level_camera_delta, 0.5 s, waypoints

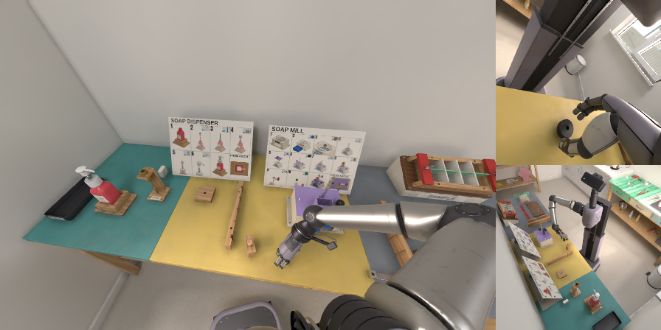R 135 649 169, 0 100 0, -80 0 -60, 43, tips 12 12 104, 20 67 105, 6 67 105, -8 34 55. Base. Head -12 46. Camera 681, 0 72 70, 100 0 0

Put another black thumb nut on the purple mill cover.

R500517501500500500493t500504500i500496500m500496500r500500500
